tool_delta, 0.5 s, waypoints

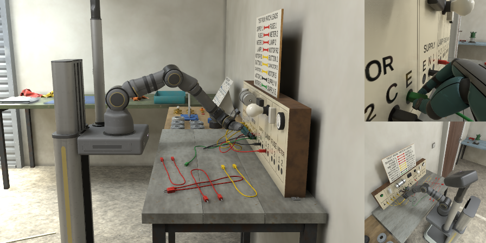R 317 420 1638, 75 63 -20, -3 -28 -96, 0, tips 12 31 104, 13 50 106, 4 34 54. Base. Camera 499, 0 21 98, 100 0 0

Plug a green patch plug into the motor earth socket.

R500500500500500500516t501486500i500513499m501501503 B500500500
